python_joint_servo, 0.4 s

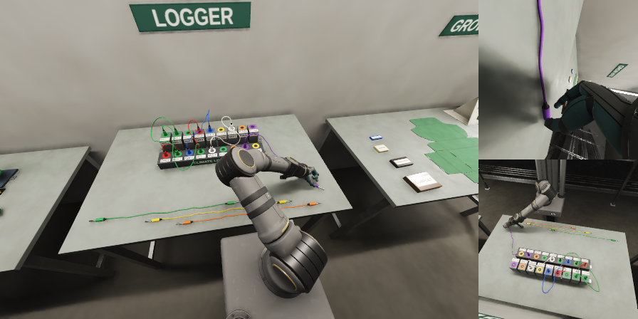R joints -35 64 -60 119 -22 13 50, 368 -279 874, -50 -50 -71, 71 -71 0, 14, tips 13 21 104, 13 58 105, 5 36 63. Torso joints 577. Base. Camera 16 147 1545, 63 -10 -77, -16 -99 0
arm.servo_j([-0.609, 1.111, -1.046, 2.077, -0.383, 0.227, 0.869])
arm.gripper.move(0.014)
arm.move_thumb(0.013, 0.021, 0.104)
arm.move_index(0.013, 0.058, 0.105)
arm.move_middle(0.005, 0.036, 0.063)
torso.move(0.577)
base.move(0.000, 0.000, 0.000)

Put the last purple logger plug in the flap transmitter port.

arm.servo_j([-0.594, 1.160, -1.017, 2.060, -0.361, 0.214, 0.896])
arm.gripper.move(0.011)
arm.move_thumb(0.012, 0.023, 0.104)
arm.move_index(0.013, 0.055, 0.105)
